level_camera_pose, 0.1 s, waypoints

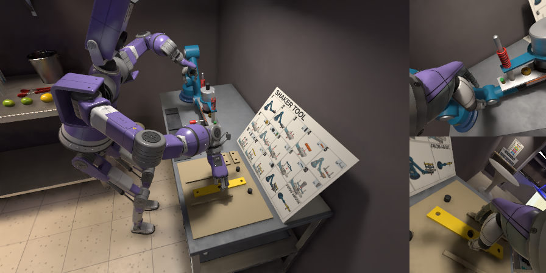R 63 743 555, 0 100 0, 29 0 -96, 52, tips 15 14 124, 23 81 125, 6 80 125, -10 40 66. L -89 549 1142, 0 100 0, -91 0 -41, 22, tips 15 -21 124, 15 -72 126, 6 -43 74, -10 -40 66. Base. Camera 796, -1 65 76, 100 1 0
R516686389500600500529500404052t500500500i500500500m500500500r500500500 L478637535500600500409500459022t500500500i500500500m500500500r500500500 B500500500

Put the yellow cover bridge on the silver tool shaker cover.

R516692389500600500529500404052t500501500r500500499 L478637536500600500409500458022i501500500m500499499r500499500 B500499500
